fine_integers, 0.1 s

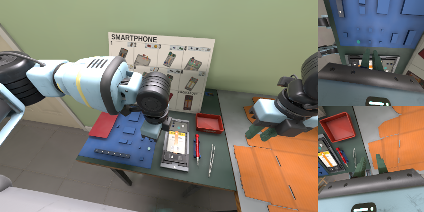R 436 -242 118, 0 0 -100, -1 -100 0, 30. L 431 52 44, 2 -1 -100, 98 -19 2, 10. Base. Head 9 49. Camera 222 12 442, 65 10 -75, 15 -99 0
43570,-24205,11777,-31392,227,-73,2990,43062,5205,4434,24111,19835,207,990,0,0,0,1520,8487

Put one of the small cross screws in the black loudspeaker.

43571,-24231,11790,-31399,228,-74,2990,39769,8940,4434,25045,18832,147,995,-6,2,0,1528,8481
